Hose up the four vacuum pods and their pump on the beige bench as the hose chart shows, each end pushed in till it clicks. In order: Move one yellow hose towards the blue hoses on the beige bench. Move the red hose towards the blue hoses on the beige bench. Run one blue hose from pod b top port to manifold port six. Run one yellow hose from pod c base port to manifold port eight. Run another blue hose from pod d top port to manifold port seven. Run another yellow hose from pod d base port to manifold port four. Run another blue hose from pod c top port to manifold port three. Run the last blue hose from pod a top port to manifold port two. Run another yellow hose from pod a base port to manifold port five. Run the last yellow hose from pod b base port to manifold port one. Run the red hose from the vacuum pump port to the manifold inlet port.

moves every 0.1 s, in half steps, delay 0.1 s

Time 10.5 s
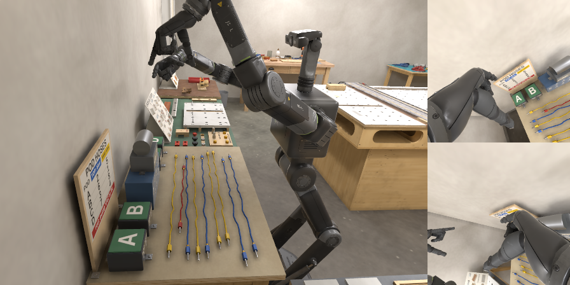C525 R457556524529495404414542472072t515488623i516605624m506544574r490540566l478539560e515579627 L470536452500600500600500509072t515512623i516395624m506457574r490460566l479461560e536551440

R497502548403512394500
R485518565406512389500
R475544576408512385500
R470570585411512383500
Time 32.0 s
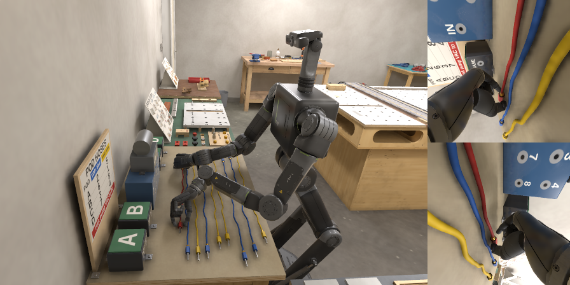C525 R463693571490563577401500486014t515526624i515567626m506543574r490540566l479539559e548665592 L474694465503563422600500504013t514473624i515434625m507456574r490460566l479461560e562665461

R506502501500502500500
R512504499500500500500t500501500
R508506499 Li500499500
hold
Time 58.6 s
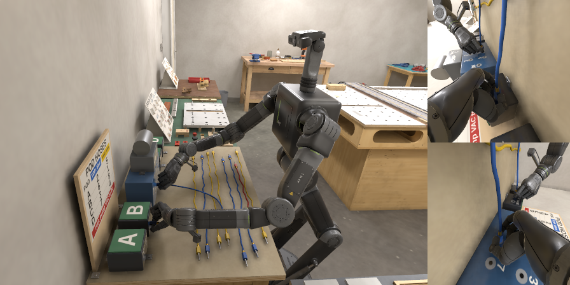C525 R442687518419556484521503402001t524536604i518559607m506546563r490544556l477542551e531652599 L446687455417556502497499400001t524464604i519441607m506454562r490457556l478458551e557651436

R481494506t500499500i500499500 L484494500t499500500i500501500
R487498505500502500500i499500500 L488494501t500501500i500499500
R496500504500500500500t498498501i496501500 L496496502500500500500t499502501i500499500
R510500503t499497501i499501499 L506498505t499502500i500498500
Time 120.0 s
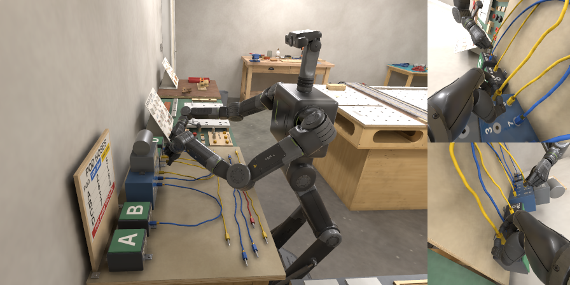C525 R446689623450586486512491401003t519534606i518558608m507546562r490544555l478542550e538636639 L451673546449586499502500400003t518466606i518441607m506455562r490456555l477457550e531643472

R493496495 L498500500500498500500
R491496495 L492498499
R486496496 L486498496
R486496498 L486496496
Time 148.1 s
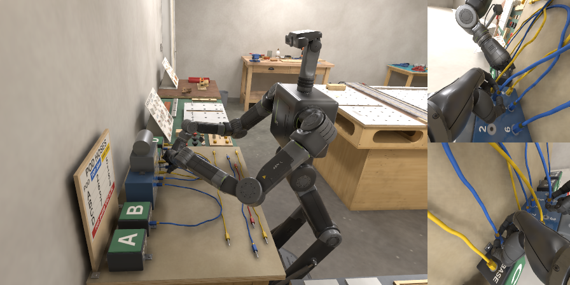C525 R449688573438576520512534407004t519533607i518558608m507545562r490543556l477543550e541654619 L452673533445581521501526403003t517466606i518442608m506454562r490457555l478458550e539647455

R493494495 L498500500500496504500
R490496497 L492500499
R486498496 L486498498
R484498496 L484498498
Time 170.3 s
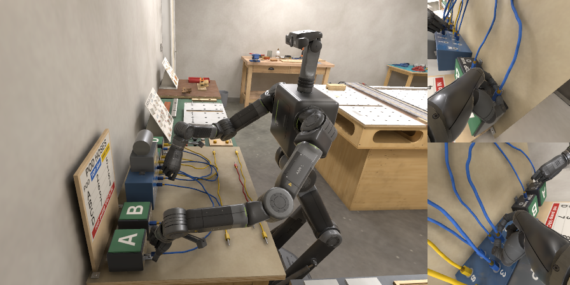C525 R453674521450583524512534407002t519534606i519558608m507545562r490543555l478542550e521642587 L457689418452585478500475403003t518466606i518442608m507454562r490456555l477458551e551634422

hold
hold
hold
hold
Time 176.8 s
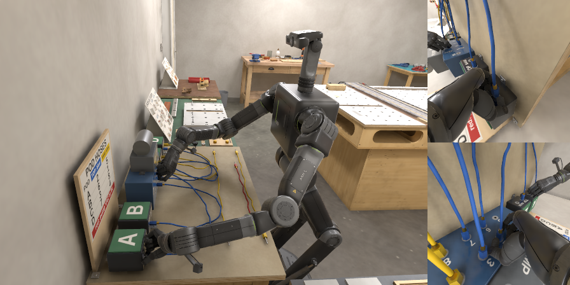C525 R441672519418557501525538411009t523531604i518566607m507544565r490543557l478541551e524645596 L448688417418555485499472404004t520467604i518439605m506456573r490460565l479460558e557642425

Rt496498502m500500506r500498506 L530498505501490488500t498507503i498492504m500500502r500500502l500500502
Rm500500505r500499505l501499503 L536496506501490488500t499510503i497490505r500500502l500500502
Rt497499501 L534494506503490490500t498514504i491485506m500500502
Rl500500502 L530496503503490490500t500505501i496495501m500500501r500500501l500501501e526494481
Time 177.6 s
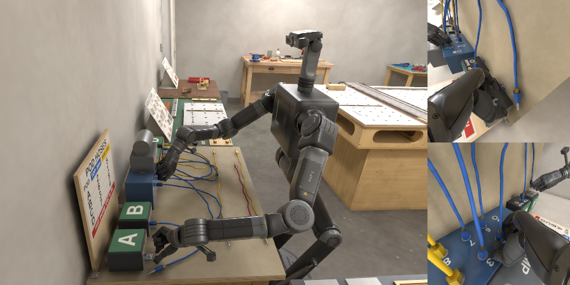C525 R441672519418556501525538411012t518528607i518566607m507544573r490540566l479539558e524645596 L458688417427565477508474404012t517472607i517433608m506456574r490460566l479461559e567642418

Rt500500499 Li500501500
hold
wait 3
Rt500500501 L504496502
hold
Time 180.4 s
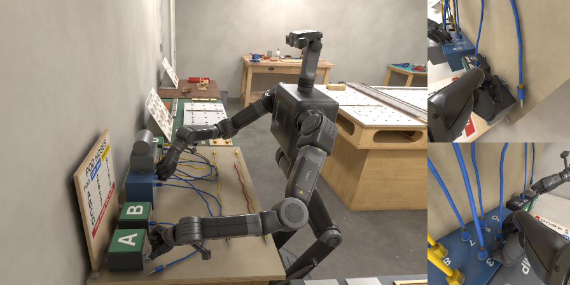C525 R441672519417556501525538411011t518529605i518566607m507544573r490540566l478539559e524645596 L453687417427565477508474404000t517460606i520449608m506456572r490460563l479461557e563641420

Rt500500501 L488496503t500498499i500502499m500500497r500499498l500499499
L494496503l500499499
Lr499499499
hold
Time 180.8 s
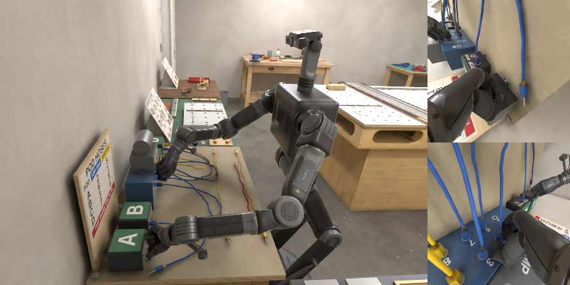C525 R441672519417556501525538411012t518528606i518566607m507544573r490540566l478539559e524645596 L451686417427565477508474404000t517460606i519449608m506456568r491459561l479460555e560640421

hold
R521474506496508498500t499499500i499501500m500500501 L518494502t500500499i500500499
R545448515490518497500 L534494500502498500500t500506501i499493500m500500502r500500502l500500502
R565436530480534496500 L545492493506488501500t500511500i498486500r500501504
R573442545473548493500 L546492489514476502500t500512500i498485500m500500502r500501505
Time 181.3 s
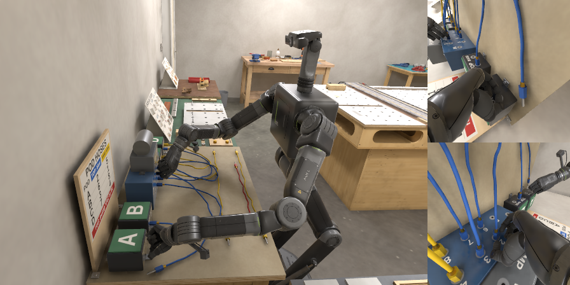C525 R445667521418557504520536409013t517528606i517567607m507544574r490540566l478539559e525646598 L453686417428565477508475404000t517462606i519447608m506456569r490459561l479459555e563641420

R573452567469554490500e556548524 L538494488518470502500m500500502r500501503l500500502
R571462585471554491500 L528496487518468502500m500500502
R565474602475550493500 L516498486518466502500m500500504
R560482611479544494500 L510500487518466502500m500500503l500501501
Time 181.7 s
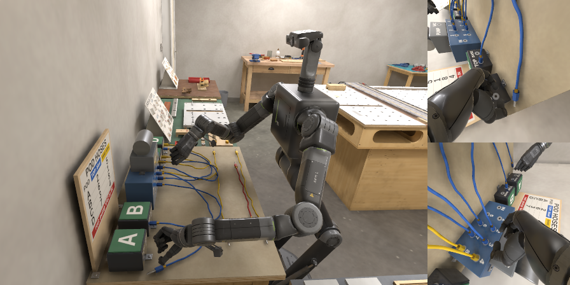C525 R461657535427565520486515402013t517528606i517567607m507544574r490540566l478539559e538657606 L461686414433567470529486405014t517473606i517433608m506456572r490460566l478460558e575643416

R555488619483536494500 L505502489518468502500t500499500i500501500
R552492623485528494500 L501502490516472502500
R548496624488522497500e575504583 L497506494512478501500l501501501
R542500626492518497500e579496587 L492504497508482501500
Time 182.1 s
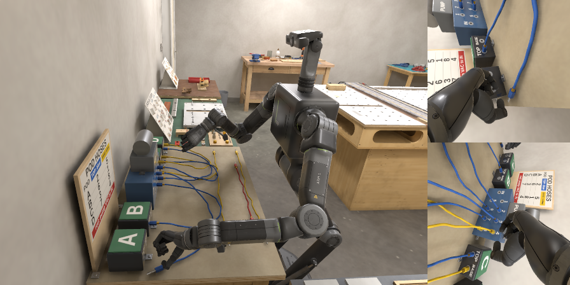C525 R471655555434570527466504406013t517528606i517567607m507544574r490540566l478539559e548659618 L462687411439571465547497412013t517473606i517433608m506456574r490460566l478460559e577644416

R539502621494512497500e580484590 L494502499504490500500
R533504613496508498500
R528504594
R518504569
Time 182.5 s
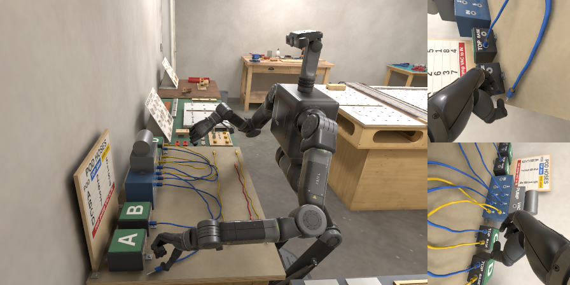C525 R479655579437572529458500409013t517528606i517567607m507544574r490540566l478539559e565657635 L461688411441572463554500416013t517472606i517433608m506457574r490460566l479461560e576645417

R510502539
hold
hold
L500500500
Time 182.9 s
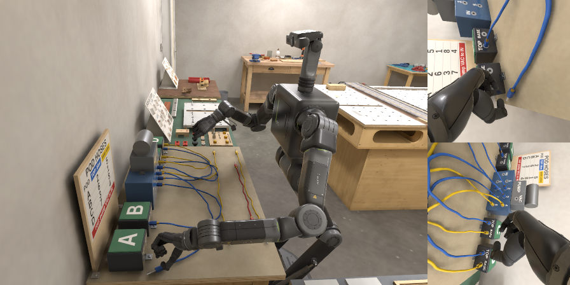C525 R482656588438572530457500410013t517528606i517567607m507544574r490540566l478539559e572652643 L461687411441572463554500416013t517472606i517433608m506457574r490460566l479461560e576645417

hold
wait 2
L500500500
R500500500
hold
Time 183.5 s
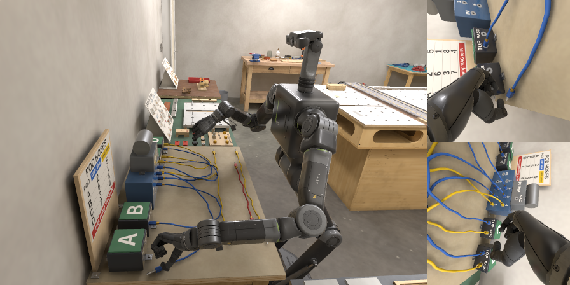C525 R482656588438572530457500410013t517528606i517567607m507544574r490540566l478539559e572652643 L461688411441572463554500416013t517472606i517433608m506457574r490460566l479461560e576645417

hold
hold
L498512500500502500500
L496526500500504500500
L498536500
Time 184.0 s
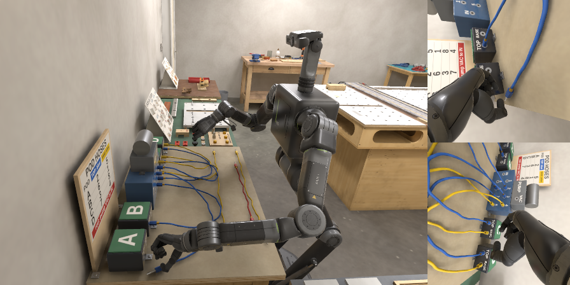C525 R482656588438572530457500410013t517528606i517567607m507544574r490540566l478539559e572652643 L461689410441572463553500415013t517472606i517433608m506457574r490460566l479461560e576645418

L498534502
L500526500
L500516502
L502508500
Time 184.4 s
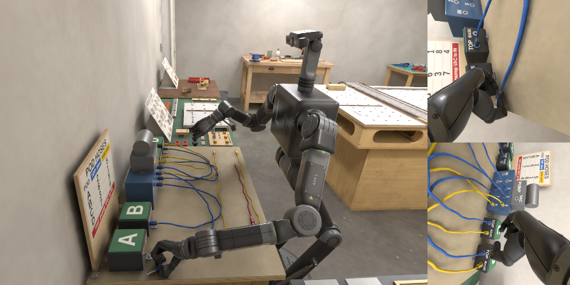C525 R481656588438572530457500410013t517528606i517567607m507544574r490540566l478539559e572652643 L460696410441572464552500415013t517472606i517433608m506457574r490460566l479461560e574647420

hold
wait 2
Lt501496500i501505500
hold
hold
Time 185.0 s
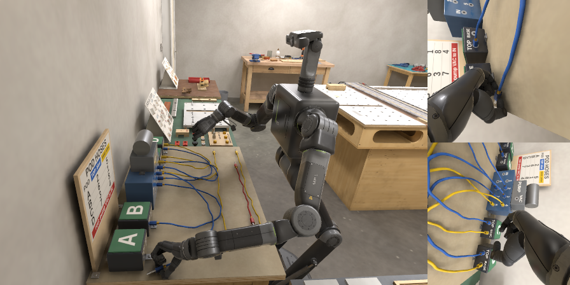C525 R482656588438572530457500410013t517528606i517567607m507544574r490540566l478539559e572652643 L461696410440572464552500415010t517471606i518435608m506456574r490460566l479461560e574648421

Lt500498500i500505500
Li500505500
Lt500498500
Lt500501500
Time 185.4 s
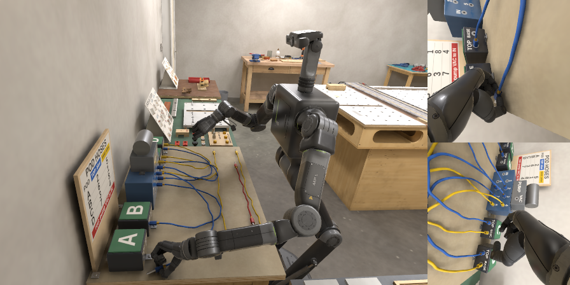C525 R482656588438572530457500410013t517528606i517567607m507544574r490540566l478539559e572652643 L461696410440572464552500415005t517468606i518439608m506456574r490460566l479461560e574648421

Lt501492496i502508495m500500499r500499499l500500499
Lt502483491i504516490m500500497r500500497l500500497
L500500500t503476485i505521484l501500497
L500496500t503477486i505521485m500500497r500500497
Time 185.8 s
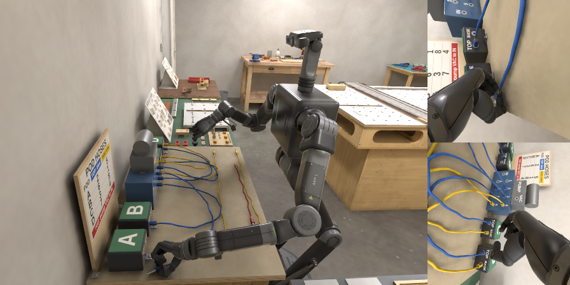C525 R482656588438572530457500410013t517528606i517567607m507544574r490540566l478539559e572652643 L461696410440572464552500415003t518467606i518441607m506456572r490460564l479461558e574648421

L500492502t503476485i505523484m500500497r500500497l501499497
L504482502t503477485i505522485m500500497
L508472503t502481488i504518488m500500497r500500497
L518460502t501485491i503514491m500500497r500499497l500500498
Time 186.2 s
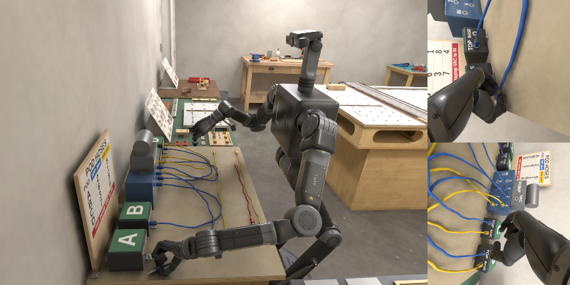C525 R481656588438572530457500410013t517528606i517567607m507544574r490540566l478539559e572652643 L461695411441572464552500415003t519467607i519441608m506456569r490460561l479460555e575647420

L530452505t500489493i502512493m500500497l500500498
L531458508m500500497r500499497l500500498
Lm500500497l500499498
hold
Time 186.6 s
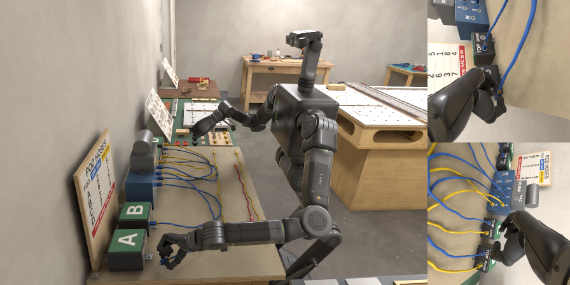C525 R482656588438572530457500410013t517528606i517567607m507544574r490540566l478539559e572652643 L466687411440572464552500415003t519467607i518441608m507456566r490459558l479460553e581644415

L500500500m500499498r500499499
hold
L500498502500502500500
L499498510496510498500r499498499l500499500
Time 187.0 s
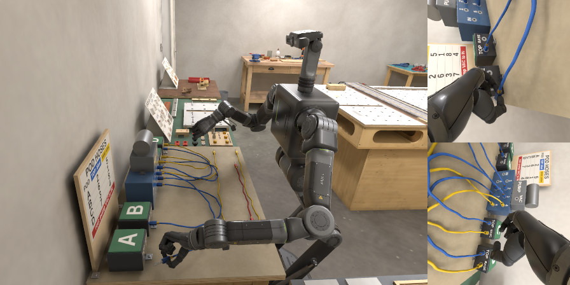C525 R481656588438572530457500410013t517528606i517567607m507544574r490540566l478539559e572652643 L466687411440572464552500415003t519467607i518441608m506456563r490459556l478459551e582644415

L496498518491520495500
L494498521485528492500
L492498519483534490500
L492500517483536490500
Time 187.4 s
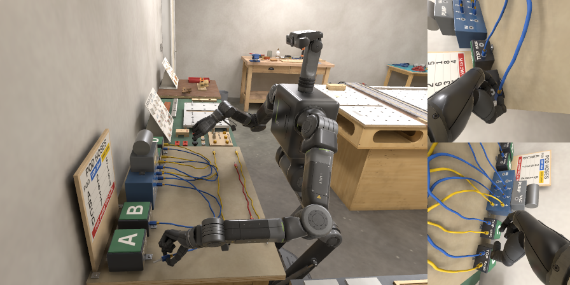C525 R482656588438572530457500410013t517528606i517567607m507544574r490540566l478539559e572652643 L466687414438572467542494409003t519467606i518441608m506455563r490457556l478458551e579643415

L490500513483536490500
L489500511483536490500
L487500509485534490500
L487502507489524493500
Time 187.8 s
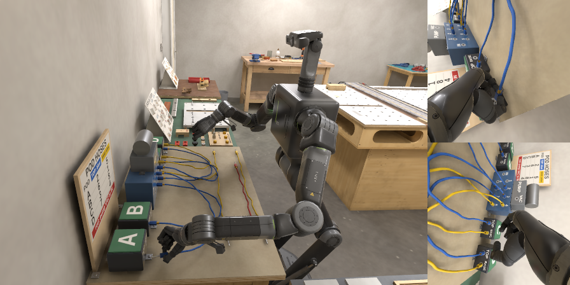C525 R482656588438572530457500410013t517528606i517567607m507544574r490540566l478539559e572652643 L463687417436572474517480403003t519467606i518441608m506455563r490457556l478458551e571641416

L485502504493516495500
hold
hold
L500498500500500500500
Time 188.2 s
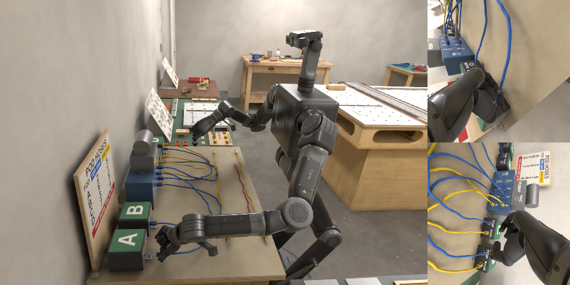C525 R481656588438572530457500410013t517528606i517567607m507544574r490540566l478539559e572652643 L461688418435573478504474403003t519467606i518441608m506455563r490457556l478458551e565639417

Lt498488494
hold
hold
L500496502500500502500
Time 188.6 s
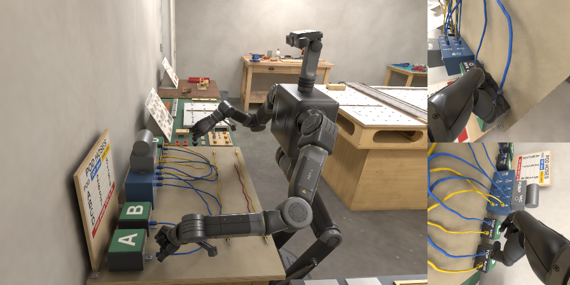C525 R481656588438572530457500410013t517528606i517567607m507544574r490540566l478539559e572652643 L461688418435573478504474403003t517467606i518441608m506455563r490457556l478458551e565639417

L498494502499500506500
L494494501
L490496501
L484498500
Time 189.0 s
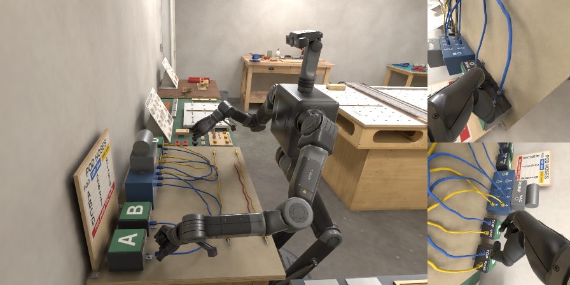C525 R482656588438572530457500410013t517528606i517567607m507544574r490540566l478539559e572652643 L460687418434571478504474403003t517467606i518441608m506455563r490457556l478458551e565640418

L482498500
L488498501
Lt502487493i503513492
L502498502500502500500t501489493i502512493
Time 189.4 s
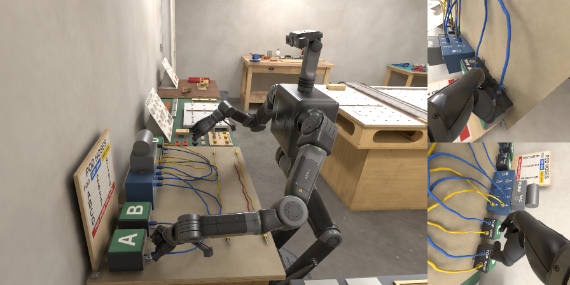C525 R481656588438572530457500410013t517528606i517567607m507544574r490540566l478539559e572652643 L457687418434571478504474403003t517467606i518441608m506455563r490457556l478458551e562639419

L502498502t501487493i501513493
Lt501485491i501515491
Lt501488493i503512493
hold
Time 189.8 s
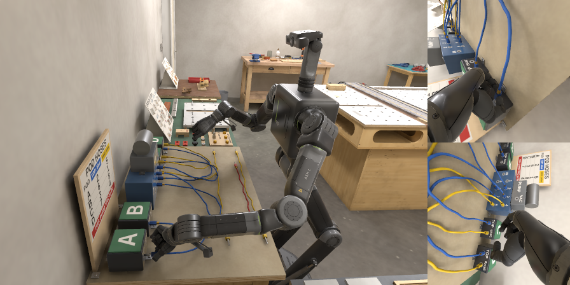C525 R481656588438572530457500410013t517528606i517567607m507544574r490540566l478539559e572652643 L457687418433571478504474403003t517467606i518441608m506455563r490457556l478458551e561639419

L496498502
L490498503t501486492i500514491
L485498504500500502500t502483490i500516489
L484496502500500504500t502481488i501518487
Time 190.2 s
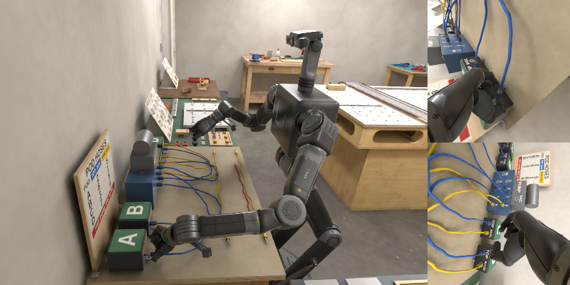C525 R482656588438572530457500410013t517528606i517567607m507544574r490540566l478539559e572652643 L455687418433571478504474403003t518467606i520442608m506455563r490457556l478458551e560639420

L488496501499502508500t502478486i503520485
L492494499498504514500t502476483i505522483
L498496500498504518500t502475483
L500494498498504522500
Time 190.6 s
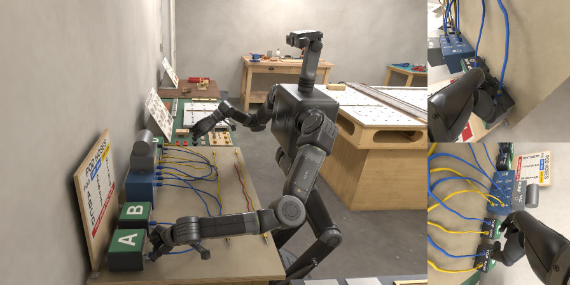C525 R482656588438572530457500410013t517528606i517567607m507544574r490540566l478539559e572652643 L454688418428566479504474403003t519467607i518442608m506455563r490457556l478458551e561641420

L500492498498504522500
L500492500498504522500
L500492500498502516500
hold
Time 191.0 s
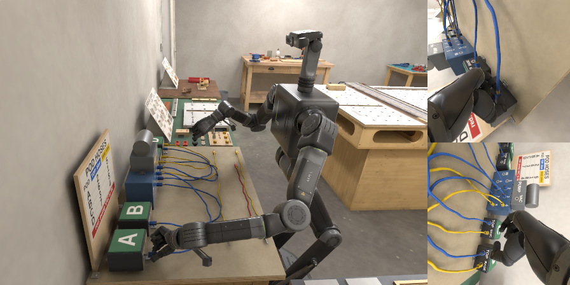C525 R481656588438572530457500410013t517528606i517567607m507544574r490540566l478539559e572652643 L454687418420556481504474404003t520467607i518442608m506455563r490457556l478458551e565643421

L498492500500500504500
hold
hold
L492492499500502500500
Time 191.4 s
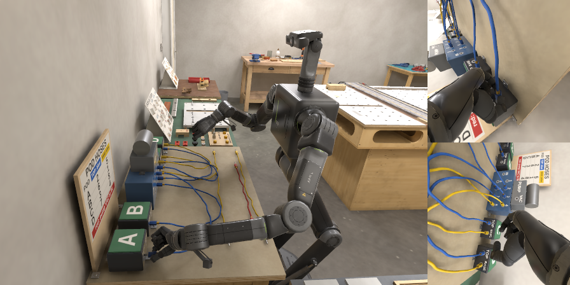C525 R481656588438572530457500410013t517528606i517567607m507544574r490540566l478539559e572652643 L454687418418555481505473404003t520467607i518442608m506455563r490457556l478458551e566644421

L486492498500504500500
L480490500500506500500
L476492499500506500500
L472490501t499476482
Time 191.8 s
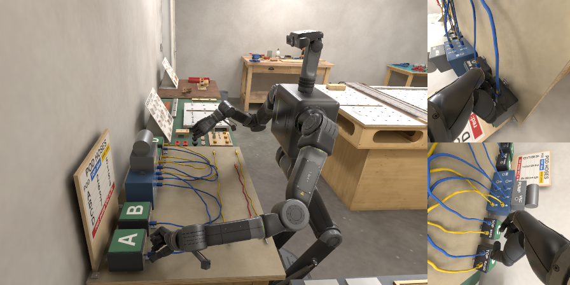C525 R482656588438572530457500410013t517528606i517567607m507544574r490540566l478539559e572652643 L453687418418555484501474404003t521466607i518442608m506455563r490457556l478458551e564643422

R496500502 L466490500t500476483
L466492500
L466492500
L474494501
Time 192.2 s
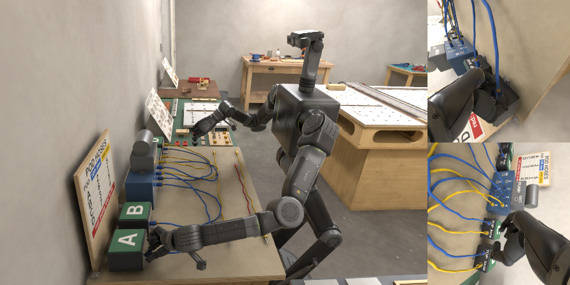C525 R482656588438572530457500410013t517528606i517567607m507544574r490540566l478539559e571652643 L449686417418555485500474404003t523466606i518441608m506455563r490457556l478458551e559642423

hold
hold
hold
hold
L490494503t499487493i503513493
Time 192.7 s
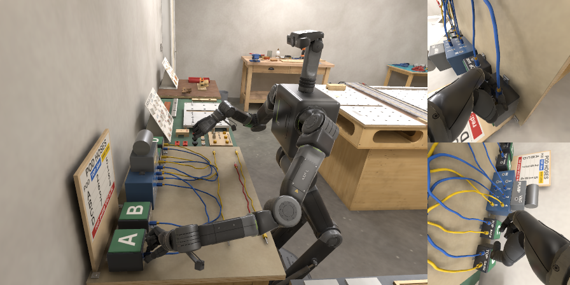C525 R482656588438572530457500410013t517528606i517567607m507544574r490540566l478539559e571652643 L449687417418555485500474404003t523466606i518441608m506455563r490457556l478458551e558642424

L496496502t500500501i500501500
L500498500t499501500i499499500
L502500500t499502500
Lt500502500i499498500
